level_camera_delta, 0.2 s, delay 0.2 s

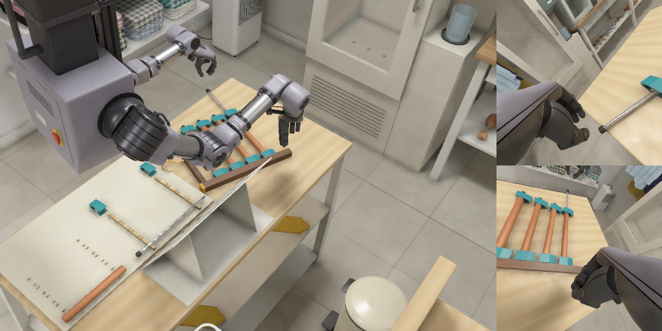R 187 1273 1314, 1 94 -34, -3 34 94, 0, tips 14 40 124, 21 50 125, 5 50 124, -12 41 60, -27 39 55. L -97 1333 1754, -1 100 2, -85 1 -52, 18, tips 15 -30 124, 22 -64 126, 5 -63 125, -11 -40 66, -27 -38 59. Base. Camera 2231, 4 73 69, 100 -5 0

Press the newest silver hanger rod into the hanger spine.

R487548504500500500501t502504499i500498499m500499500r500500500l500500500 L486493519498500500500t500500500i500500500m500501500r500500499l500500499 B500500500
